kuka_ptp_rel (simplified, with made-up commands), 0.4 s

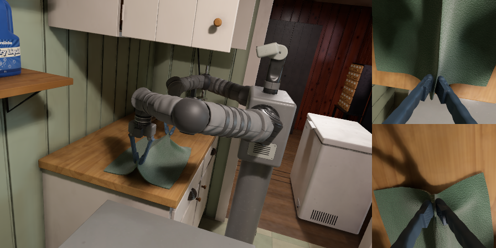R joints 94 32 -91 110 -122 109 135, 468 -91 81, 0 1 -100, -100 4 0, 4. L joints 113 56 -115 112 -109 96 -68, 481 284 81, 0 -1 -100, -100 4 0, 4. Camera 140 1185 579, 18 -93 -32, -96 -23 14

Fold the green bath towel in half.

R: PTP_REL {A1 1.49, A2 -0.54, A3 0.65, A4 -0.48, A5 1.02, A6 1.30, A7 -0.54}
R: GRIP(0.0)
L: PTP_REL {A1 1.84, A2 0.45, A3 0.16, A4 -0.31, A5 0.63, A6 1.95, A7 -1.74}
L: GRIP(0.0)
